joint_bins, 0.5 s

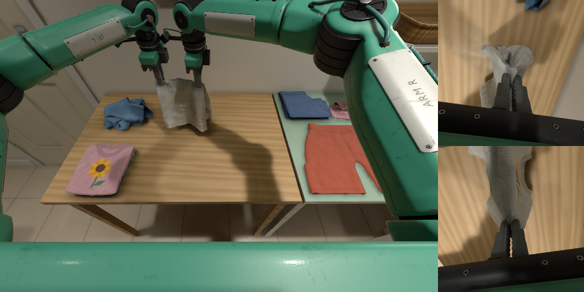R joints 104 -1 -106 59 108 -82 -29, 694 74 228, 5 1 -100, 100 -7 5, 4. L joints 94 34 -87 79 -90 93 132, 705 209 229, 6 1 -100, 100 -6 6, 5. Torso joints 579. Base. Head 0 53. Camera 131 1 602, 60 0 -80, 0 -100 0

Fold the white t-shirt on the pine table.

142 128 134 129 119 128 124 6 141 131 134 133 123 129 136 7 128 128 128 128 128 128
